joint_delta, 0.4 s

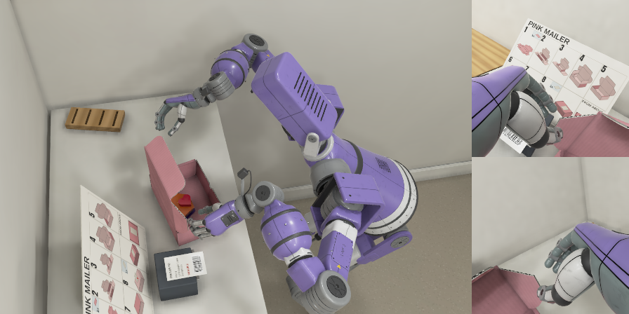R joints 141 70 -82 131 57 -73 125, 550 -192 217, 52 55 -65, 74 -67 3, 30, tips 15 25 124, 21 69 125, 4 69 125, -13 70 122. L joints 144 68 -80 142 61 -83 138, 496 161 221, 53 -56 -63, -71 -70 3, 25, tips 15 -27 124, 21 -66 126, 4 -67 125, -12 -66 121. Torso joints 288. Base. Camera 566 1080 1559, -12 -64 -76, -98 18 1

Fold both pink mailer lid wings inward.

R463571499493537675286515t500492500i501507500m500507500r500507500 L500499500500500499501500t500500500i500500500m500499500r500500500 B500500500
